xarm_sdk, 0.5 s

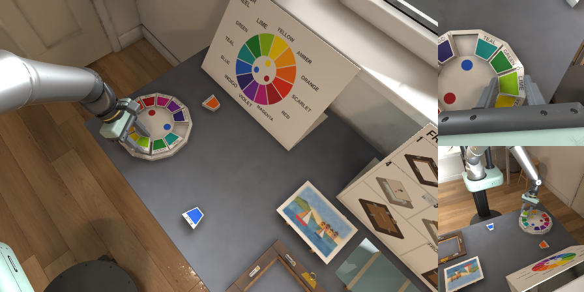R 530 206 55, 18 -41 -90, -81 -58 10, 42. Camera 457 -178 771, 29 30 -91, 76 -65 3
arm.set_servo_cartesian([530.1, 206.1, 55.2, 173.4, -25.7, -51.4])
arm.set_gripper_position(328)

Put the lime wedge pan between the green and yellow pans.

arm.set_servo_cartesian([531.7, 205.6, 42.5, 173.4, -25.6, -51.3])
arm.set_gripper_position(251)
